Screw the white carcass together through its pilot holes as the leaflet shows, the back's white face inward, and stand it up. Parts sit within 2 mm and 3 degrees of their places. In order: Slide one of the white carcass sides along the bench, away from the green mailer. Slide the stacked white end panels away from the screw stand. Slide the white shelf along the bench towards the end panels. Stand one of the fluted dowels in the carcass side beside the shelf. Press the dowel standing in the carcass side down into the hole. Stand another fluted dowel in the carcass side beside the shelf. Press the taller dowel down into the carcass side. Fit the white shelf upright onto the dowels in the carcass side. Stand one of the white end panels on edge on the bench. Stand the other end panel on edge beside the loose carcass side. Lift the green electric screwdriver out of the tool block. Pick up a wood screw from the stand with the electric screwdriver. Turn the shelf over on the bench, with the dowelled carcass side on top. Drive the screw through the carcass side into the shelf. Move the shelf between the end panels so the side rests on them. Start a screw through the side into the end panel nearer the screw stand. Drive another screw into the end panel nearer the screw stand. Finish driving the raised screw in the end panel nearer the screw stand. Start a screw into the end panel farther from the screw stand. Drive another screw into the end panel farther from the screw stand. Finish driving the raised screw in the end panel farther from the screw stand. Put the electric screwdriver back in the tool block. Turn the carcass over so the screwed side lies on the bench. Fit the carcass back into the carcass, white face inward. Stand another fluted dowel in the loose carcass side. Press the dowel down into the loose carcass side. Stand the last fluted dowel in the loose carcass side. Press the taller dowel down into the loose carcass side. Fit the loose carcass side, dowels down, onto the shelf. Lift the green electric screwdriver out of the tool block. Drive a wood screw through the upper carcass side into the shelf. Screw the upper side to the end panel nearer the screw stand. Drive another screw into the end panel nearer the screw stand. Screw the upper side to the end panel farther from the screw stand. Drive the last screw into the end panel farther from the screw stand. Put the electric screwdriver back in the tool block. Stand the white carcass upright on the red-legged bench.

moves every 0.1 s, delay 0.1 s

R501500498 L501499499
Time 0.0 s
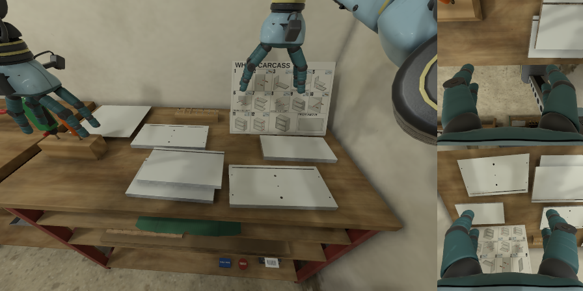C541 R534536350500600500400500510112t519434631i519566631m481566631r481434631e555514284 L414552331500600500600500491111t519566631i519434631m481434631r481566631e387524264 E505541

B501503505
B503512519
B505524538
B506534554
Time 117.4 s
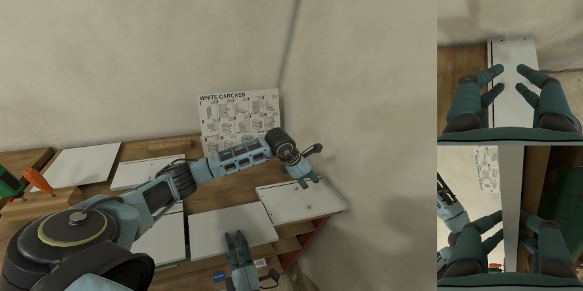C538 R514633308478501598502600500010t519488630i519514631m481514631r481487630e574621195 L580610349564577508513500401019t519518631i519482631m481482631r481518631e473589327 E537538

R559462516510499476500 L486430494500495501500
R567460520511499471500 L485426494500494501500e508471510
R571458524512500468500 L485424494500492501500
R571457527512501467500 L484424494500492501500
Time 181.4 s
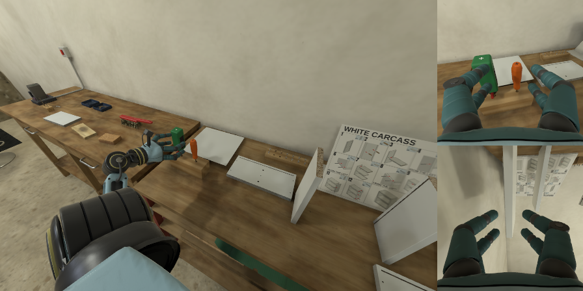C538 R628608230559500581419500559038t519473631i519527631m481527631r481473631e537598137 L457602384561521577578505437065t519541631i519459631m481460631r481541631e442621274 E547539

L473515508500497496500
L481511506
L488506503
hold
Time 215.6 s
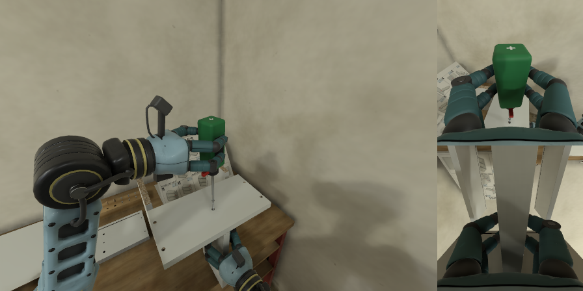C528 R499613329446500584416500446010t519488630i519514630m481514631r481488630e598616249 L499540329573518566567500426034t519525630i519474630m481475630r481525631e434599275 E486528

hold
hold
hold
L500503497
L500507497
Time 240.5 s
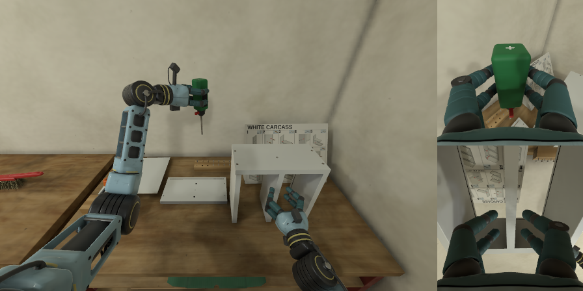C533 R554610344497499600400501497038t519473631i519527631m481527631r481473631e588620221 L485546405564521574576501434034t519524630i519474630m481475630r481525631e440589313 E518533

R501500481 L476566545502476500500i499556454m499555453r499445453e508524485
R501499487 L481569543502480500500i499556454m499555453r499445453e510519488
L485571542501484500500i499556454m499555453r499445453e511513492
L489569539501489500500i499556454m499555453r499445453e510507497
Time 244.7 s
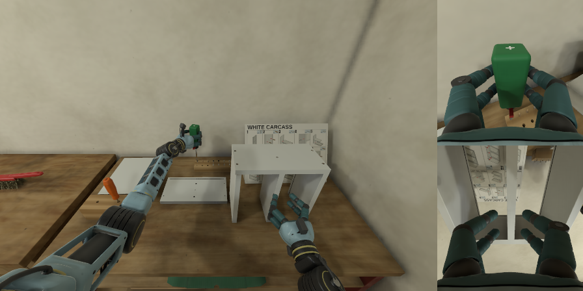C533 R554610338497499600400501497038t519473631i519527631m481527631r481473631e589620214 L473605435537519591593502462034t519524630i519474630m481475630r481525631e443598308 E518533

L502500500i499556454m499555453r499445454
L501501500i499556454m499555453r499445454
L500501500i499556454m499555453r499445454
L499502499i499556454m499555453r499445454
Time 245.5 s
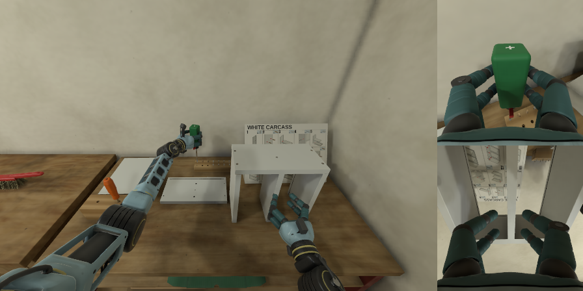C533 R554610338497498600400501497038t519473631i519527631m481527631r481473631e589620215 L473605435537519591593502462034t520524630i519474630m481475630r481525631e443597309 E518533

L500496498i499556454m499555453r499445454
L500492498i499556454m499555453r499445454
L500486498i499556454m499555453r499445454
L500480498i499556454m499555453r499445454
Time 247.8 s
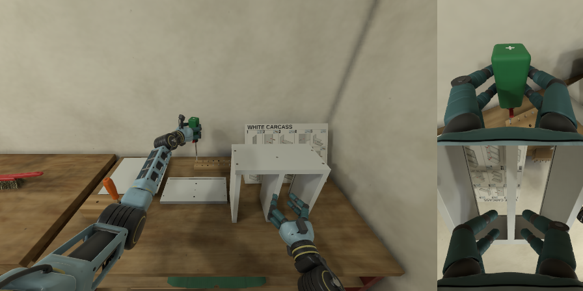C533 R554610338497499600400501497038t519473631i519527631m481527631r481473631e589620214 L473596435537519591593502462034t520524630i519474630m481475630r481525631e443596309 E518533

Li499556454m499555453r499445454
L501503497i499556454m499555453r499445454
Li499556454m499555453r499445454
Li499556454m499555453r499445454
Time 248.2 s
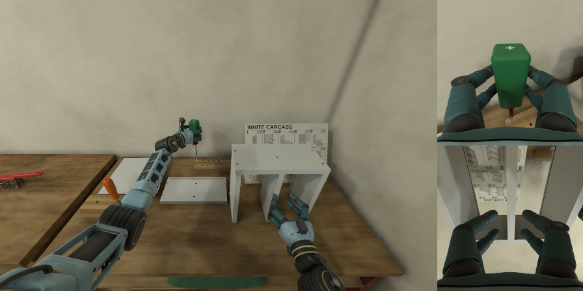C533 R554610338497499600400501497038t519473631i519527631m481527631r481473631e589620214 L473598435537519591593502462034t520524630i519474630m481475630r481525631e443597309 E518533

Li499556454m499555453r499445454
Li499556454m499555453r499445454
L500499498i499556454m499555453r499445454
L500503498i499556454m499555453r499445454
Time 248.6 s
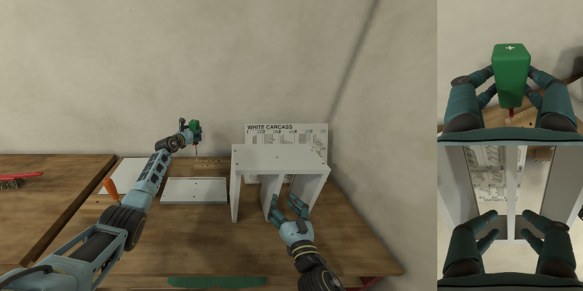C533 R554610338497499600400501497038t519473631i519527631m481527631r481473631e589620214 L473598435537519591593502462034t520524630i519474630m481475630r481525631e443597309 E518533

L500507498i499556454m499555453r499445454
L499511497i499556454m499555453r499445454
L499511498i499556454m499555453r499445454
L499510498i499556454m499555453r499445454
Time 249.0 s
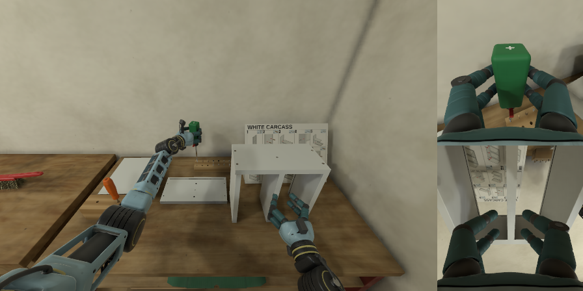C533 R554610338497499600400501497038t519473631i519527631m481527631r481473631e589620214 L473601435537519591593502462034t520524630i519474630m481475630r481525631e443597309 E518533

L499508498i499556454m499555453r499445454
Lt499460476i499556454m499555453r499445454
L499503497i499556454m499555453r499445454
L499502496i499556454m499555453r499445454
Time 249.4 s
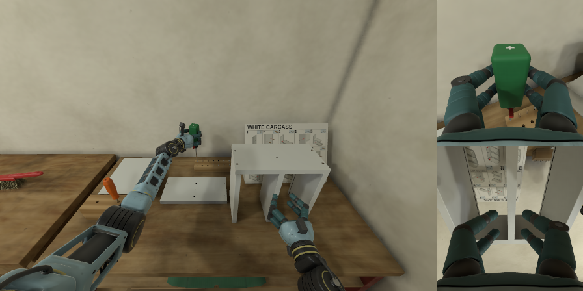C533 R554610338497499600400501497038t519473631i519527631m481527631r481473631e589620214 L473604435537518591593502462034t519524630i519474630m481475630r481525631e442598308 E518533

Li499556454m499555453r499445454
L501500496i499556454m499555453r499445454
L501500497i499556454m499555453r499445454
L502500498i499556454m499555453r499445454
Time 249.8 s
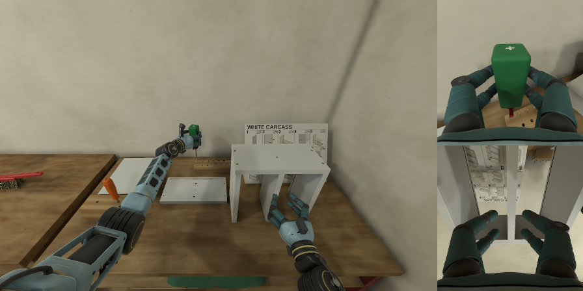C533 R554610338497499600400501497038t519473631i519527631m481527631r481473631e589620214 L473605434537518591593501462034t519524630i519474630m481475630r481525631e442598308 E518533

L502500499i499556454m499555453r499445454
L501500500i499556454m499555453r499445454
Li499556454m499555453r498445454
L499499499i498556454m499555453r498445454
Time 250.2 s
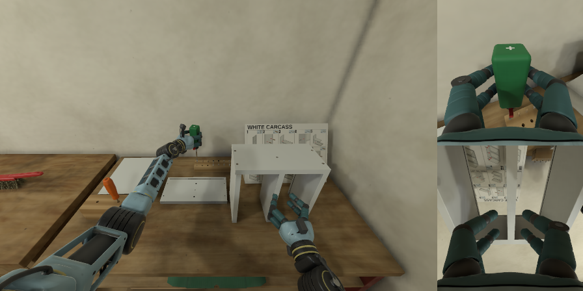C533 R554610338497499600400501497038t519473631i519527631m481527631r481473631e589620214 L473605435537518591593502462034t519524630i519474630m481475630r481525631e442598308 E518533

Li498556454m499555453r498445454
L499500498i498556454m498555453r498445454
L499501497i498556454m498555453r498445454
Li498556454m498555453r498445454
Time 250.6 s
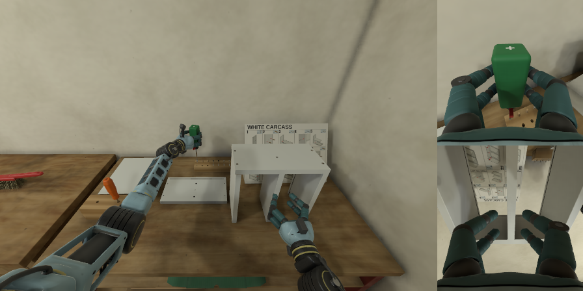C533 R554610338497499600400501497038t519473631i519527631m481527631r481473631e589620214 L473605435537518591593502462034t519524630i519474630m481475630r481525631e442598308 E518533

L500500498i498556454m498555453r498445454
L500496498i498556454m498555453r498445454
L500492499i498556454m498555453r498445454
L500486499i498556454m498555453r498445454
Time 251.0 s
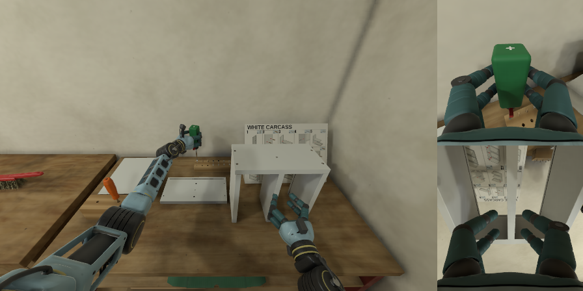C533 R554610338497499600400501497038t519473631i519527631m481527631r481473631e589620214 L473605435537518591593502462034t519524630i519474630m481475630r481525631e442598308 E518533

L499480498i498556454m498555453r498445454
L500475497i498556454m498555453r498445454
L500473497i498556454m498555453r498445454e505496503
L500473498i498556454m498555453r498445454e505495504
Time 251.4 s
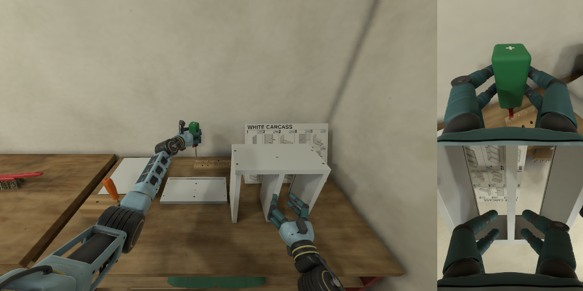C533 R554610338497499600400501497038t519473631i519527631m481527631r481473631e589620214 L473600434537519591593502462034t519524630i519474630m481475630r481525631e442598308 E518533

L501476499i498556454m498555453r498445454
L501479498i498556454m498555453r498445454
L500484498i498556454m498555453r498445454
Li498556454m498555453r498445454
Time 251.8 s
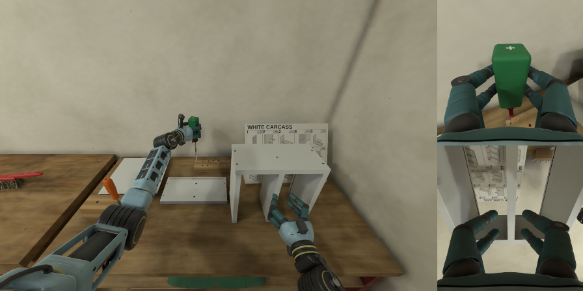C533 R554610338497499600400501497038t519473631i519527631m481527631r481473631e589620214 L473593435537519591593502462034t519524630i519474630m481475630r481525631e443597309 E518533

L500494498i498556454m498555453r498445454
Li498556454m498555453r498445454
Li498556454m498555453r498445454
Li498556454m498555453r498445454
Li498556454m498555453r498445454
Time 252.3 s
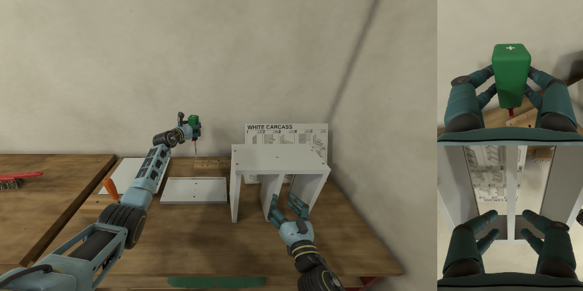C533 R554610338497499600400501497038t519473631i519527631m481527631r481473631e589620214 L473592435537519591593502462034t519524630i519474630m481475630r481525631e443596309 E518533

L500499498i498556454m498555453r498445454
L500502498i498556454m498555453r498445454
L500506498i498556454m498555453r498445454
L500511498i498556454m498555453r498445454
L500513498i498556454m498555453r498445454
L500513498i498556454m498555453r498445454
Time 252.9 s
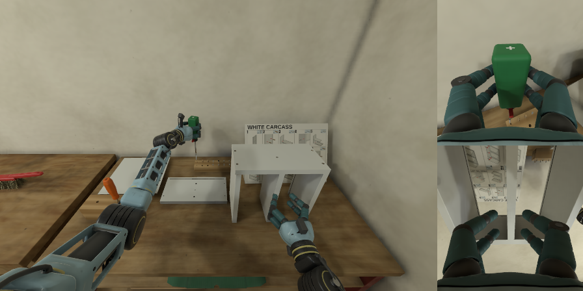C533 R554610338497499600400501497038t519473631i519527631m481527631r481473631e589620214 L473594435537519591593502462034t519524630i519474630m481475630r481525631e443597309 E518533

L500510497i498556454m498555453r498445454
L501506497i498556454m498555453r498445454
Lt501459476i498556454m498555453r498445454
L501501498i498556454m498555453r498445454
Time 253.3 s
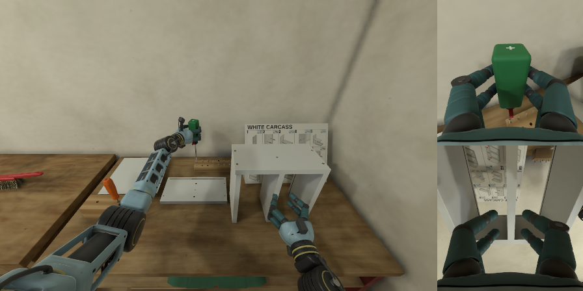C533 R554610338497499600400501497038t519473631i519527631m481527631r481473631e589620214 L473597435537518591593502462034t519524630i519474630m481475630r481525631e443597309 E518533

Li498556454m498555453r498445454
Lt499460476i498556453m498555452r498445453
Li498556453m498555452r498445453
L500501499i498556453m498555452r498445453
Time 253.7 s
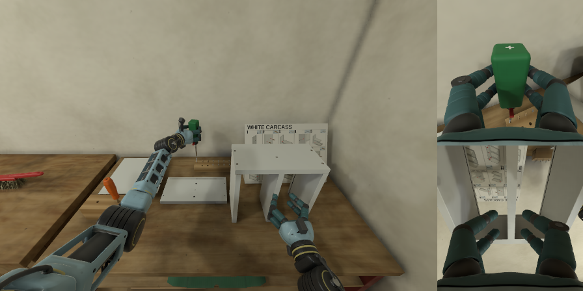C533 R554610338497498600400501497038t519473631i519527631m481527631r481473631e589620215 L473598435537519591593502462034t520524630i519474630m481475630r481525631e443597309 E518533

L499505500i498556454m498555453r498445454
L499510501500499500500i498556454m498555453r498445454
L499515501i498556454m498555453r498445454
L499519502i498556454m498555453r498445454
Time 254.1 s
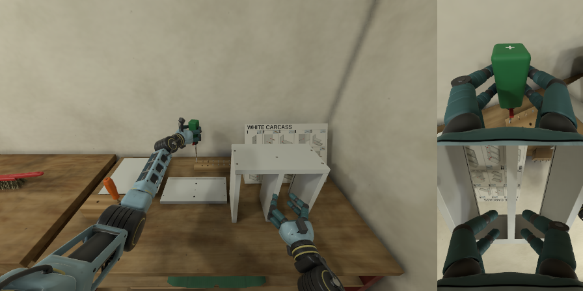C533 R554610338497498600400501497038t519473631i519527631m481527631r481473631e589620215 L473598435537518591593502463034t519524630i519474630m481475630r481525631e443597310 E518533

L498522503499500500500i498556454m498555453r498445454
L497524504t499459475m500555454r500445453
L498525504
L500526504
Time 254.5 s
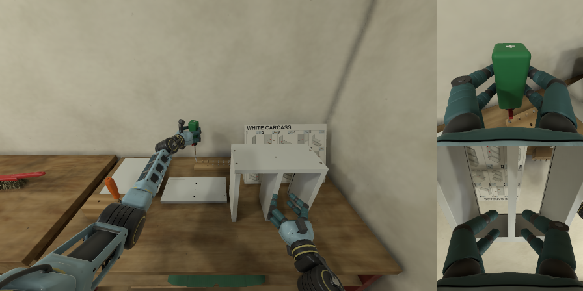C533 R554610339497498600400501497038t519473631i519527631m481527631r481473631e589620217 L472599437536517592593502464034t519524630i519474631m481474630r481524630e443596313 E518533

L502527502
hold
L498527502
L499527503
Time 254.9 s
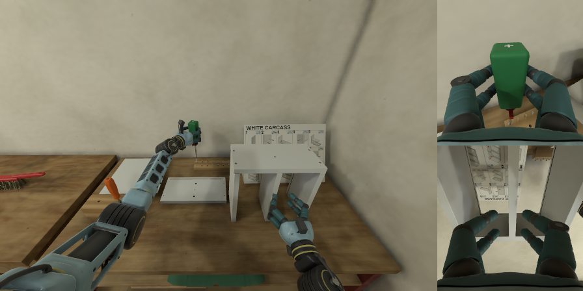C533 R554610340497498600400501497038t519473631i519527631m481527631r481473631e588620218 L471599438536516592593501463034t519523629i519473631m481474630r481524630e442596313 E518533

L504528504r500447455
hold
L501529505
hold
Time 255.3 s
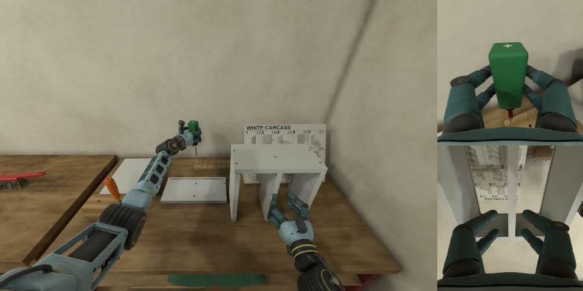C533 R554610340497498600400501497038t519473631i519527631m481527631r481473631e588620218 L472599437536515592593501464034t520523629i519472631m481473630r481523629e442597313 E518533

L501530507
L499506507499500500500
L498505506
L498505507
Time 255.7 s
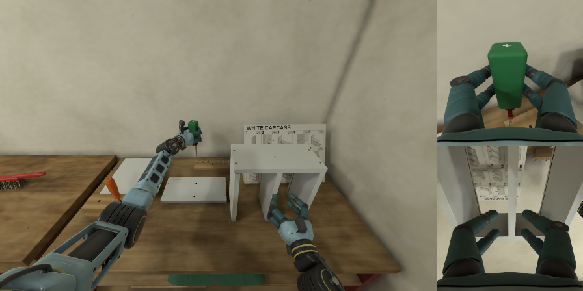C533 R554610340497498600400501497038t519473631i519527631m481527631r481473631e588620219 L472599438536515592593502464034t520522629i519472631m481473630r481523629e442596314 E518533

L501506505
hold
hold
L500505498
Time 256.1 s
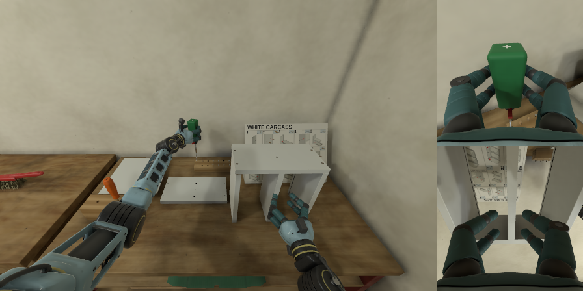C533 R554610339497498600400501497038t519473631i519527631m481527631r481473631e589620215 L472598437535515592593502464034t519522629i519471631m481472631r481523629e443596311 E518533

L499504500
L499503500
L500502499
L500501498
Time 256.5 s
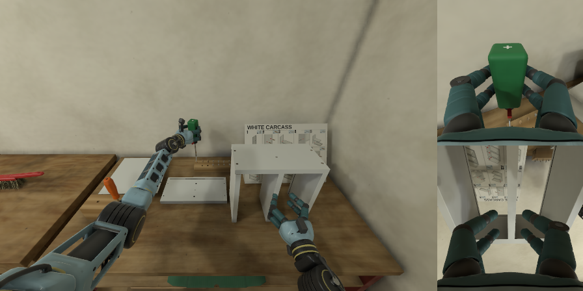C533 R554610339497498600400501497038t519473631i519527631m481527631r481473631e589620215 L472598437535515592593502464034t519522629i519471631m481473631r481523629e443596311 E518533

L501500498
L500500498
L500500499
hold
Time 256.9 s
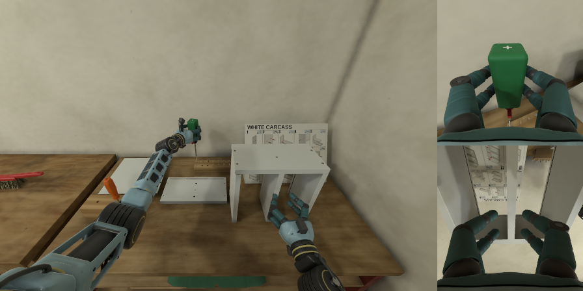C533 R554610338497499600400501497038t519473631i519527631m481527631r481473631e589620215 L472597437535515592593503464034t519522629i519471631m481472631r481523629e443596310 E518533

hold
L500500498
hold
R500500499
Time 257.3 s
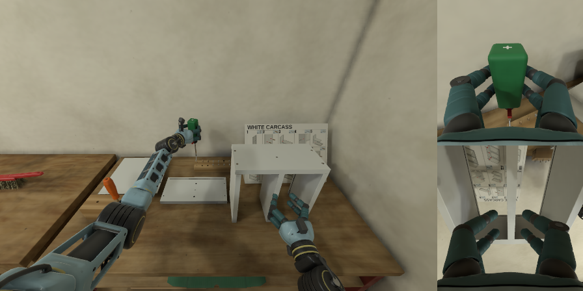C533 R554610338497499600400501497038t519473631i519527631m481527631r481473631e589620215 L472597437535515592593503464034t519522629i519471631m481472631r481523629e443596310 E518533

hold
hold
hold
hold
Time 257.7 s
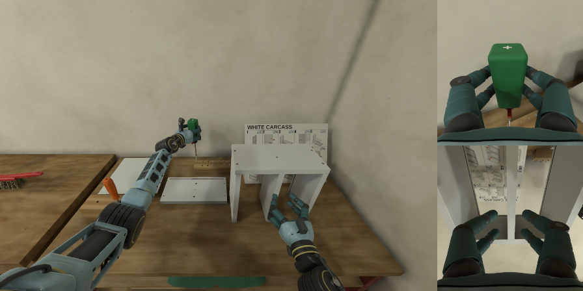C533 R554610338497499600400501497038t519473631i519527631m481527631r481473631e589620215 L472597437536515592593503464034t519522629i519471631m481472631r481523629e442596310 E518533

hold
hold
hold
hold
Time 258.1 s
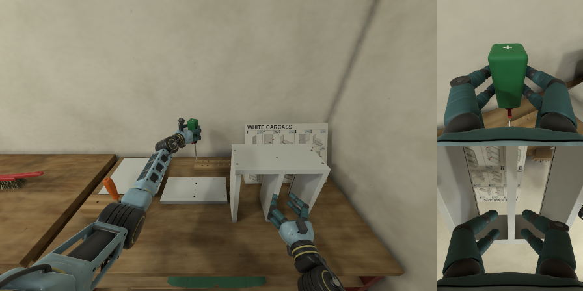C533 R554610338497499600400501497038t519473631i519527631m481527631r481473631e589620215 L472597437535515592593503464034t519522629i519471631m481472631r481523629e443596310 E518533

hold
hold
hold
hold
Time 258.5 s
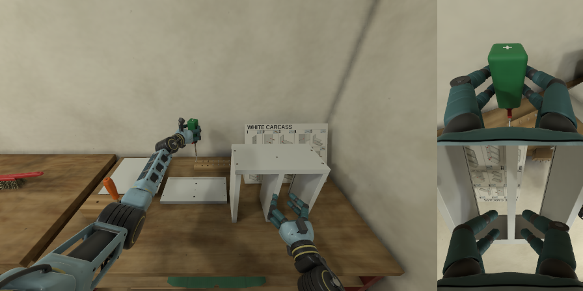C533 R554610338497499600400501497038t519473631i519527631m481527631r481473631e589620215 L472597437536515592593503464034t519522629i519471631m481472631r481523629e442596310 E518533

hold
hold
hold
hold
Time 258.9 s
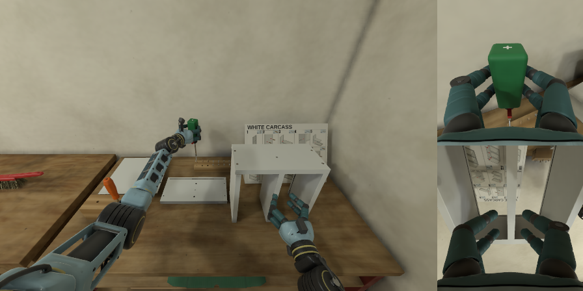C533 R554610338497499600400501497038t519473631i519527631m481527631r481473631e589620215 L472597437535515592593503464034t519522629i519471631m481472631r481523629e443596310 E518533

hold
hold
hold
hold
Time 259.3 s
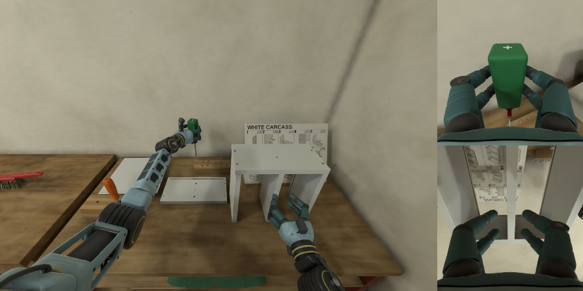C533 R554610338497499600400501497038t519473631i519527631m481527631r481473631e589620215 L472597437535515592593503464034t519522629i519471631m481472631r481523629e442596310 E518533

hold
hold
hold
hold
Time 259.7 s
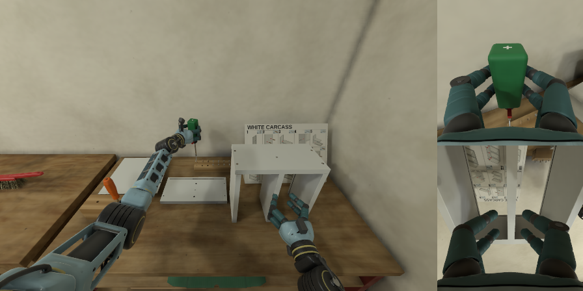C533 R554610338497499600400501497038t519473631i519527631m481527631r481473631e589620215 L472597437535515592593503464034t519522629i519471631m481472631r481523629e442596310 E518533

hold
hold
hold
hold
